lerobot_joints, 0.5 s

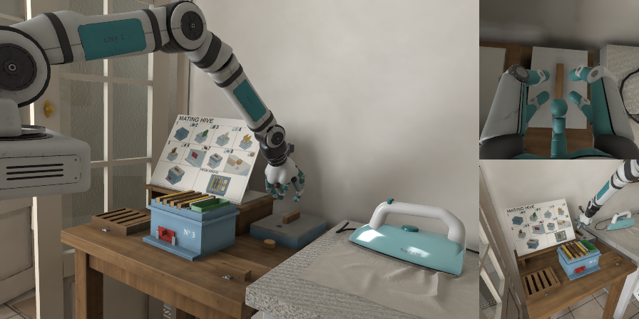R joints -7 64 66 19 15 113, 865 117 937, 56 15 -82, -41 -80 -43, 41, tips 0 -39 147, 37 -12 147, 15 21 146, 12 -17 93, -25 -8 147. Torso joints 793. Base. Camera -25 -698 1227, 63 76 -15, 77 -63 5
{"j1.pos": -6.7, "j2.pos": 64.2, "j3.pos": 66.4, "j4.pos": 19.5, "j5.pos": 15.1, "j6.pos": 112.6, "grip.pos": 26, "thumb_x.pos": 0.0, "thumb_y.pos": -38.5, "thumb_z.pos": 146.5, "index_x.pos": 37.1, "index_y.pos": -12.0, "index_z.pos": 146.5, "middle_x.pos": 15.4, "middle_y.pos": 20.9, "middle_z.pos": 146.4, "ring_x.pos": 12.3, "ring_y.pos": -17.0, "ring_z.pos": 93.3, "little_x.pos": -24.6, "little_y.pos": -8.0, "little_z.pos": 146.5, "t1.pos": 793.3, "forward.pos": 0.0, "left.pos": 0.0, "turn_left.pos": 0.0}

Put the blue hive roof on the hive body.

{"j1.pos": -6.5, "j2.pos": 73.1, "j3.pos": 56.9, "j4.pos": 20.2, "j5.pos": 16.3, "j6.pos": 116.0, "grip.pos": 26, "thumb_x.pos": 0.0, "thumb_y.pos": -38.4, "thumb_z.pos": 146.8, "index_x.pos": 37.3, "index_y.pos": -11.8, "index_z.pos": 146.6, "middle_x.pos": 15.1, "middle_y.pos": 21.5, "middle_z.pos": 146.5, "ring_x.pos": 12.3, "ring_y.pos": -17.1, "ring_z.pos": 93.1, "little_x.pos": -25.0, "little_y.pos": -7.8, "little_z.pos": 146.7, "t1.pos": 793.4, "forward.pos": -0.1, "left.pos": 0.2, "turn_left.pos": 0.0}
